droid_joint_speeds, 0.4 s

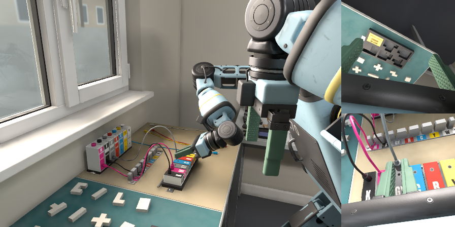R joints 120 16 -123 127 -154 104 134, 481 -102 92, 84 -19 -51, -23 -97 -1, 12. L joints 157 76 -92 126 -60 112 -124, 331 350 340, 1 0 -100, 0 100 0, 110. Torso joints 397. Base. Camera 453 742 526, 7 -95 -31, -100 -8 1

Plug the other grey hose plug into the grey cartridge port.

[-0.02, -0.02, -0.01, -0.02, 0.00, 0.01, 0.02, 1.00, 0.00, 0.00, 0.00, 0.00, 0.00, 0.00, 0.00, 0.00, 0.000, 0.000, 0.000, 0.000]
